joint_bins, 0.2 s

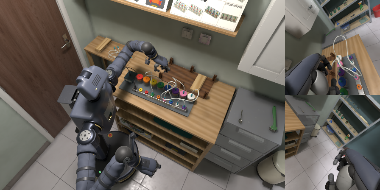R joints 95 76 -52 123 88 -100 45, 424 -324 1228, 0 0 -100, 100 0 0, 15, tips 17 26 106, 17 68 108, 6 43 74, -10 40 66, -21 39 59. L joints 95 76 -52 124 88 -99 45, 421 324 1227, 0 0 -100, -100 0 0, 15, tips 17 -26 106, 17 -69 107, 7 -44 74, -10 -40 66, -21 -39 59. Torso joints 722. Base. Camera 457 -572 2204, -11 57 -81, 99 16 -3

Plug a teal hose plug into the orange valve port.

128 128 128 127 128 129 127 40 128 128 128 128 128 128 128 128 128 128 128 128 128 128 128 128 128 128 128 128 128 128 40 128 128 128 128 128 128 128 128 128 128 128 128 128 128 128 128 128 128 152
